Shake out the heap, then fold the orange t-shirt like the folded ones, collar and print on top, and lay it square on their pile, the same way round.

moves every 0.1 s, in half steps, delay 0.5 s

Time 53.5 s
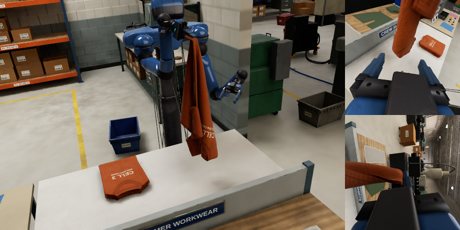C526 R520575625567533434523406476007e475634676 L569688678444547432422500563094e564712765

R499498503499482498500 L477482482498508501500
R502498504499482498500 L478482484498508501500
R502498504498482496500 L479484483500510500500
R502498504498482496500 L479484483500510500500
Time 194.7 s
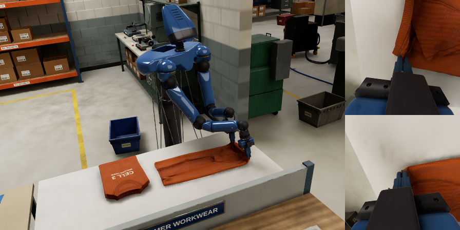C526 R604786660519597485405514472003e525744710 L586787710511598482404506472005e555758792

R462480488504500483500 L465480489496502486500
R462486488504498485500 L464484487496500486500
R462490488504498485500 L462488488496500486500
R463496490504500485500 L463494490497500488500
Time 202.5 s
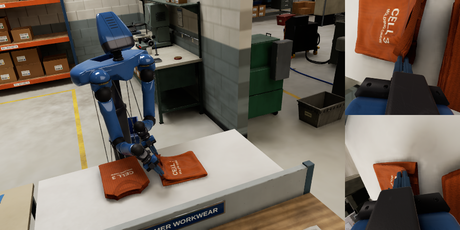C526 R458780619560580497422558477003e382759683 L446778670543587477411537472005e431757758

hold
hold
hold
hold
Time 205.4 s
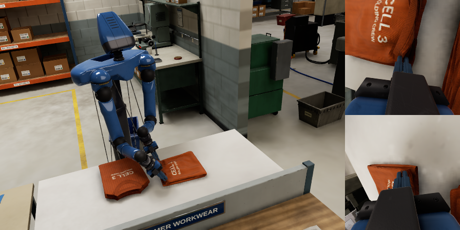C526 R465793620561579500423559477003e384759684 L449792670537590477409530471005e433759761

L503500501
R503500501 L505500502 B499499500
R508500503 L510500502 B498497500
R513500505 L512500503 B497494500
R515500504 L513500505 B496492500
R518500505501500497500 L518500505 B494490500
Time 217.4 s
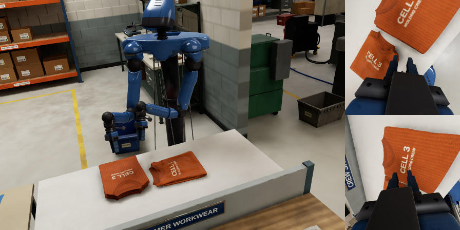C526 R388752646515590459440541568031e405729740 L427752675494591459435528570031e494731735

R549508518508508499500 L543504444505504491500
R552508519508508499500 L541504445507504490500
R553506521509508500500 L536504447511508495500
R554506522507508501505 L532506449515512500505
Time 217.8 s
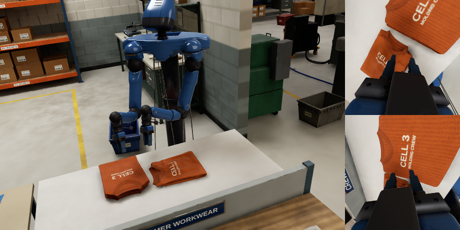C526 R399754649512592463445537575037e409730743 L439754661500593464438528574037e496730728

R554506522506508499500 L531506451516514502500
R554508524508508499503 L529506452516514502503
R554506524508510499500 L528506455516514502500
R555506526508508499503 L528506455516514502503
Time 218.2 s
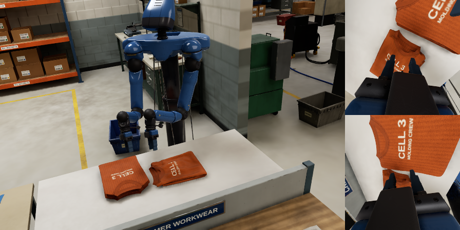C526 R410756653510594468450532580040e413731745 L448755648504595470443527577040e496727721

R556506528509508500500 L527506457516514502500
R559506529509508500500 L524506459518516501500
R559504531508508499500 L522508460518516501500
R559504531506508499505 L520508461516514502505
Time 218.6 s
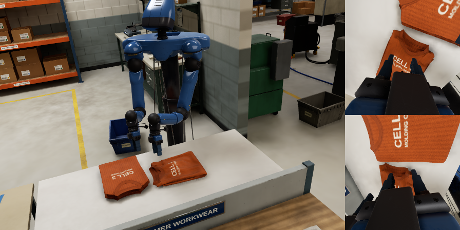C526 R422758658508596473455528585048e417732748 L455757637500598482451516586048e496723710

R560504533506510499500 L519508463516514502500
R555504531508508499500 L517506469514514503500
R535502520 L509502481509508500500
R511500506502502499500
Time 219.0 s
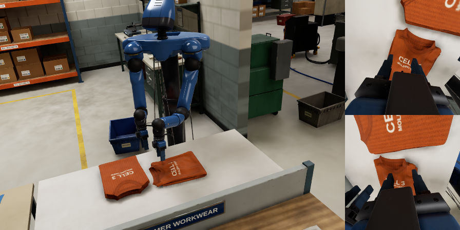C526 R435759664507598479461522589051e420733750 L461758628498600496462503592051e496716699

hold
R498500501
hold
hold
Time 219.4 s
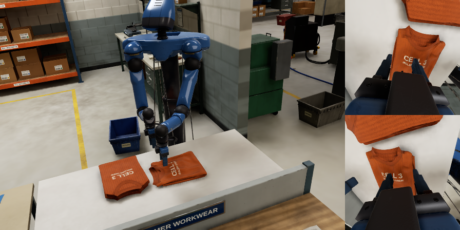C526 R447760671506598484467517593056e423733751 L464760620497600508471492595056e496707689

hold
hold
hold
L498500501
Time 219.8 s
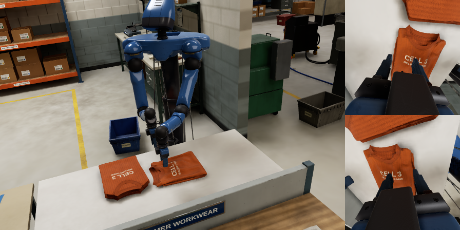C526 R447760671506599484468517593056e423733751 L464760620497600508472491595056e496707689

R500508500e500508500 L498508501e500510500
R500522500e500522500 L501522502e500524500
R500536500e500536500 L501536502e501536502
R500546500e499542503 L500548500e500542500
R500550500e499544503 L499550498e500542500
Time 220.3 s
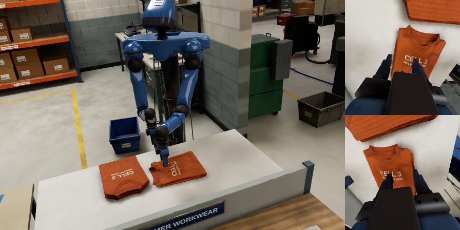C526 R447760671506599484467517593056e423733751 L464760620497600508472491595056e496707689

R500546500e499542503 L500546500e500542500
R501540502e500540500 L500540500e500542500
R501538502e500540500 L501538502e500542500
R500538500e500540500 L501538502e500542500
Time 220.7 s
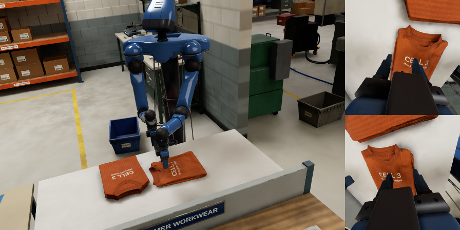C526 R447766671506598484467517593056e423740752 L464766620497600508472492595056e496714689

R500540500e500540500 L500540500e500540500
R500540500e500540500 L500538500e500540500
R498530501e501540497 L500528500e500540500
R498514501e500528496 L500516500e500528500
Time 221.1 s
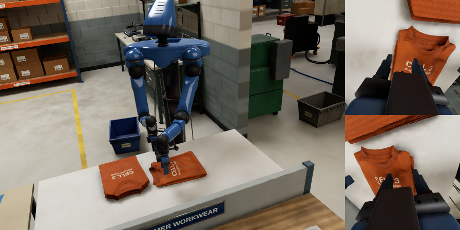C526 R447776671506599484467517593056e423749752 L464777620497600508472492595056e496723689

hold
L500498500
hold
hold
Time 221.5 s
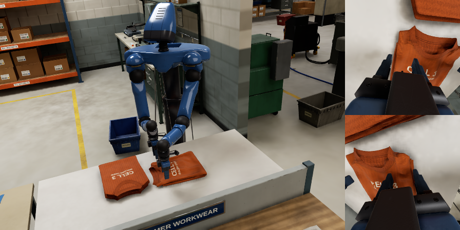C526 R447785671506599484467517593056e423758752 L464785620497600508472491595056e496732689

R497516503 L497514499
R492528508 L494526496501502502500
R492530508 L492528497
R495528504 L495526498
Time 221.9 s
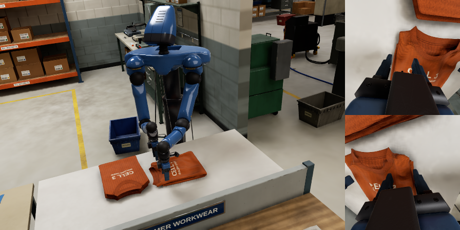C526 R447786671506598484467517593056e423759751 L464786620497600508472491595056e496734689

R497526503503498501500 L496526500
R499524503 L498524501500502500500
R500522500500500500500 L500522500
R498522501 L500522500503500501500
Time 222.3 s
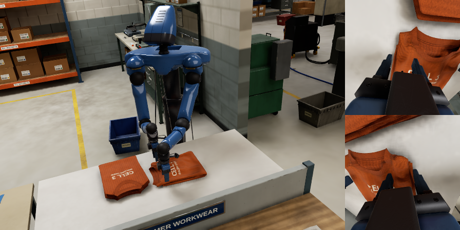C526 R446790672506599484468517593056e422760754 L463790620497600508472491596056e496733689

R498518501 L498520501
R500514500 L498518501500502500500
R500508500502500499500
hold
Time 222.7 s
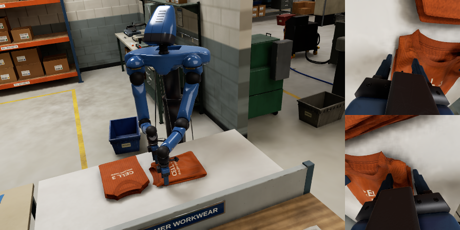C526 R446796673505599485467516593056e421760755 L463796620497600509473491596056e495732688

R500500500
L500502500
hold
hold
